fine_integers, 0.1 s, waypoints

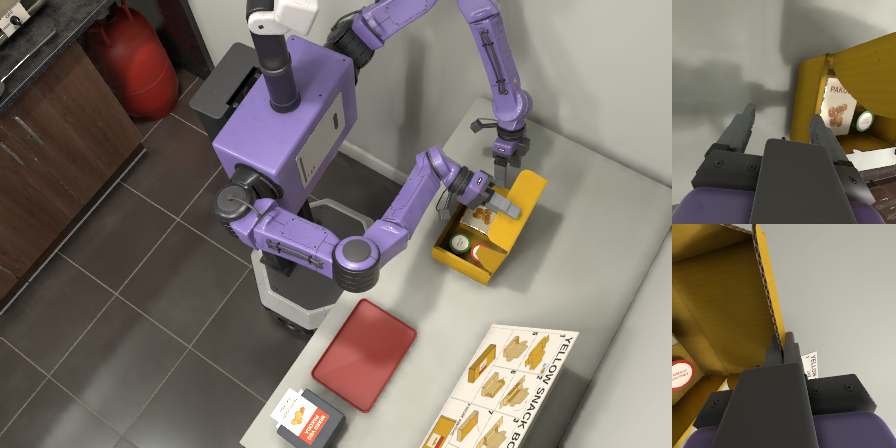R 579 73 229, 97 -2 -24, 24 -1 97, 7. L 518 254 73, 25 -30 -92, -11 -95 28, 78. Base. Camera 607 -582 1531, -26 31 -91, 87 50 -8
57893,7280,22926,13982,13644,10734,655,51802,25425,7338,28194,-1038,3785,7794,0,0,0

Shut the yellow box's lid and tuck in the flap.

60795,7327,21577,13972,13616,10615,6,51553,25535,6095,28584,-1292,3608,7762,3,-1,-7
